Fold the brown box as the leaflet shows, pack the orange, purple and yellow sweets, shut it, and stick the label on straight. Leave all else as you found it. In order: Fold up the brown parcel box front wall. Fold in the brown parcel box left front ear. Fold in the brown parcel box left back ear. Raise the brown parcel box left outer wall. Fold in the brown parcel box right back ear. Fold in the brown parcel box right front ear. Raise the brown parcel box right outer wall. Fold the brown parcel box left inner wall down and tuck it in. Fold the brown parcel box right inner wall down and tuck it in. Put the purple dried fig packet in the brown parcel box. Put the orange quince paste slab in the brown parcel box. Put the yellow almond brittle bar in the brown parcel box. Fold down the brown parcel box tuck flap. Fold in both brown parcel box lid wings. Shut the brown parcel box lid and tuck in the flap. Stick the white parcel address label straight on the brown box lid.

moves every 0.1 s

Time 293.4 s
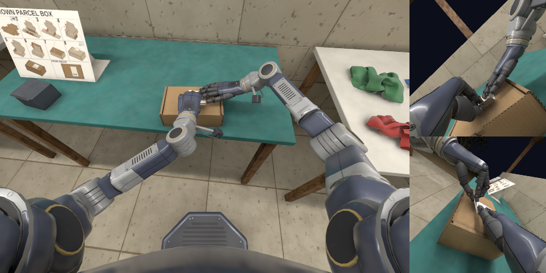C558 R515637375474596500406474521030t556604574i527644597m504653602r482644597l460623585e584594303 L491621364503576565491565424000t515460624i521450626m504449623r488451621l472451609e419621275 E500558

R500506499
R500504499
Rr500499501
hold
hold
Rm500497503r500499502 Lt500494498i500502500m500501500
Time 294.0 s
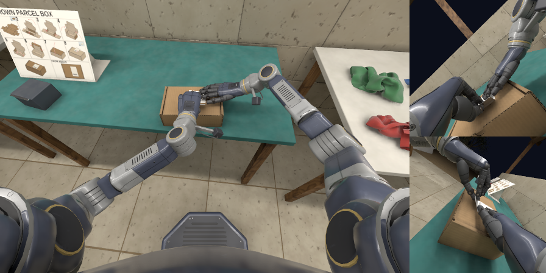C558 R515638375473596501406473521031t556604574i527644597m504655600r482645596l460623585e584595302 L491621364503576565491565424000t515460624i521450626m504449623r488451621l472451609e419621275 E500558

Lt500501500i500499500m500501500r500501500
Lt500502500i500499500m500498500r500498500l500498500
Rm500497504r500500501 Lt500503500i500498500m500497500r500497500l500497500
Lt500504500i500496501m500495500r500495500l499495500
Rm500497504 Lt500505500i500491501m500494501r500492500l500492500
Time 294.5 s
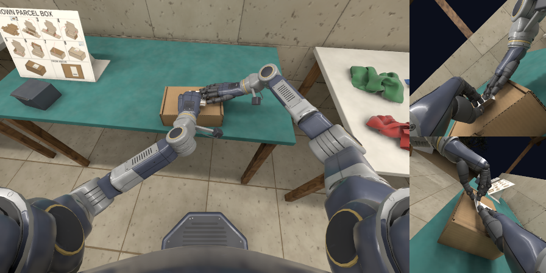C558 R515638375472596501406473521031t556604574i527644597m505654601r482646597l460623585e584595302 L491621364503576565491565424003t515464624i521446626m504445623r488447621l472447609e419621275 E500558

Rr500497503 Lt500505500i500492500m500496501r500492501l500490500
Rr500496504 Lt501504500i500495499m500497502l501494500
Rr500497503 Lt501503500i500499499l500495500
Rr500499500 Lm500499501l500498500
L500498500498500500500m500499500r500499500
